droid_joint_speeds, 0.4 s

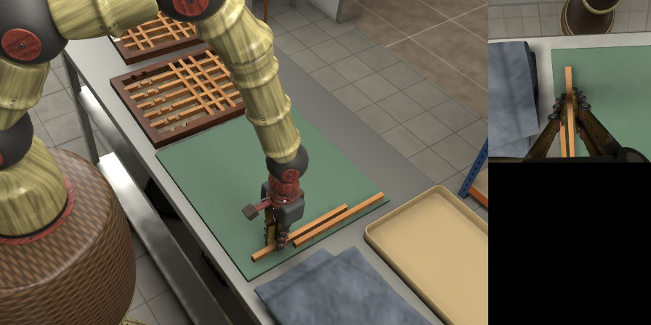R joints 42 30 37 95 2 18 -27, 394 -319 42, 1 -1 -100, 29 96 0, 11. Torso joints 368. Base. Camera -196 -665 1056, 53 41 -74, 64 -77 3

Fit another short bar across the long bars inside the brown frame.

[-0.06, -0.21, -0.06, 0.13, -0.03, 0.15, 0.00, 1.00, 0.000, 0.000, 0.000, 0.000]
